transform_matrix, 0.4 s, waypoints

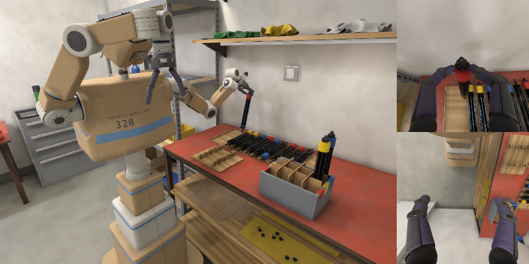R 282 34 1269, 0 0 -100, 0 100 0, 126, tips 0 -74 146, 0 74 147. L 65 839 1100, 1 76 -66, 100 -1 0, 25, tips 0 20 145, 0 -22 146. Base. Camera 933 -395 1447, -69 61 -39, 67 74 -4
right matrix: -1.000 0.000 -0.003 0.282 0.000 1.000 -0.002 0.034 0.003 -0.002 -1.000 1.269; gripper: 0.126; thumb: 0.000 -0.074 0.146; index: 0.000 0.074 0.147
left matrix: 0.007 1.000 0.013 0.065 0.655 -0.014 0.755 0.839 0.755 0.003 -0.655 1.100; gripper: 0.025; thumb: 0.000 0.020 0.145; index: 0.000 -0.022 0.146
base: 0.000 0.000 0.000

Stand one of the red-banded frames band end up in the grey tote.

left matrix: 0.075 0.988 0.134 0.140 0.486 -0.154 0.860 0.849 0.871 0.001 -0.492 1.150; gripper: 0.010; thumb: 0.000 -0.006 0.133; index: 0.000 0.016 0.126
